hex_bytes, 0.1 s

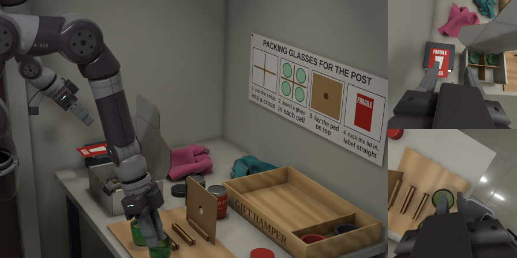R -82 753 1252, 30 95 -12, -38 0 -93, 22. L -311 633 1732, 60 75 26, 41 -1 -91, 57. Base. Camera 838, 0 36 93, 100 -1 0

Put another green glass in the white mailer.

7E7808853800800800C4580080080080080080064C800800800
